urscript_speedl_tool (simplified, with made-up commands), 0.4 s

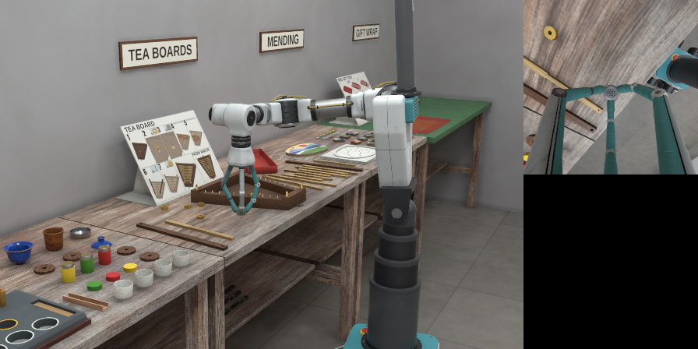R -60 620 1870, 0 100 0, 90 0 -43, 24, tips 0 -18 198, 16 10 198, -15 9 198. Base. Camera 687, 0 26 97, 100 -1 0

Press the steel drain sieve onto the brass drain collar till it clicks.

speedl(in_tool([0.209, -0.076, -0.028, 0.01, -0.01, 0.15]), a=5)
rq_move(241)
set_thumb([0.000, 0.000, 0.000])
set_index([0.000, 0.000, 0.000])
set_middle([0.000, 0.000, 0.000])
set_base([0.000, 0.000, 0.000])
